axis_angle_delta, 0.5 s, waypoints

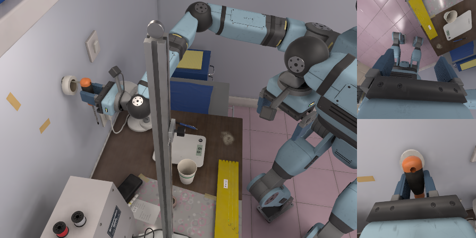R 805 -551 424, 60 -80 6, -80 -60 1, 32. L 506 -71 533, 0 0 -100, 0 -100 0, 94. Camera 963 148 1012, -40 -55 -73, -81 59 0

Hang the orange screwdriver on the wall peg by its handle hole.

right position: 0.9 -0.9 0.0; rotation: -0.40 0.23 -0.89 0.9; gripper: 0.0
left position: -0.1 0.1 -0.1
